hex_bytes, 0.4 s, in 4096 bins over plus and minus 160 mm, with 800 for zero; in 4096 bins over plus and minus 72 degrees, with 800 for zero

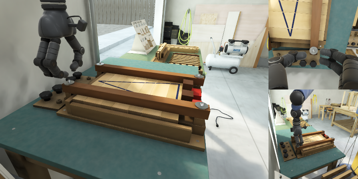R -207 183 456, 0 100 0, -31 0 -95, 37, tips 0 -31 159, 15 28 160, -15 28 160. Base. Camera 310, 0 46 89, 100 -1 0

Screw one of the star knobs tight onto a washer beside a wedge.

7FC803803800800800B498007B885880086285C80085885B800800800
